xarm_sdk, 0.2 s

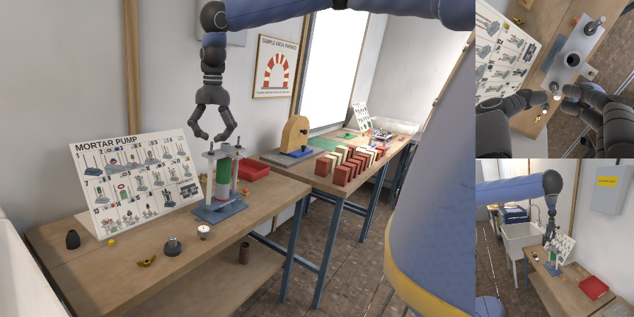R 751 -207 291, -3 -3 -100, -89 -46 4, 21, tips 0 -23 159, 15 21 160, -15 21 160. Base. Camera 149 402 528, 59 -74 -33, -76 -65 9
arm.set_servo_cartesian([750.5, -207.2, 290.6, 177.6, -0.8, -62.7])
arm.set_gripper_position(118)
arm.move_thumb(0.0, -22.9, 158.6)
arm.move_index(15.2, 20.9, 159.6)
arm.move_middle(-15.2, 20.8, 160.0)
base.move(0.0, 0.0, 0.0)

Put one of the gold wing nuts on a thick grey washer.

arm.set_servo_cartesian([751.1, -207.2, 295.1, 177.3, -0.8, -62.6])
arm.set_gripper_position(119)
arm.move_thumb(0.0, -23.1, 158.5)
arm.move_index(15.2, 20.4, 159.5)
arm.move_middle(-15.2, 21.0, 159.9)
